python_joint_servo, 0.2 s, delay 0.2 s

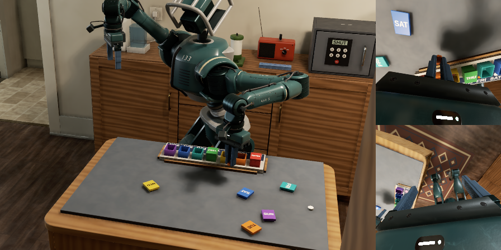R joints 132 4 -100 71 -48 98 -114, 415 31 296, 0 0 -100, 0 -100 0, 110. L joints 77 131 -76 118 99 -89 14, 158 558 80, 0 0 -100, 44 -90 0, 11. Torso joints 302. Base. Camera 874 1857 905, -36 -83 -43, -92 38 3
right.servo_j([2.309, 0.075, -1.747, 1.243, -0.840, 1.712, -1.988])
right.gripper.move(0.110)
left.servo_j([1.341, 2.282, -1.334, 2.055, 1.732, -1.556, 0.248])
left.gripper.move(0.011)
torso.move(0.302)
base.move(0.000, 0.000, 0.000)

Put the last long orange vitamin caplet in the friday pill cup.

left.servo_j([1.268, 2.264, -1.213, 2.227, 1.803, -1.542, 1.274])
left.gripper.move(0.008)
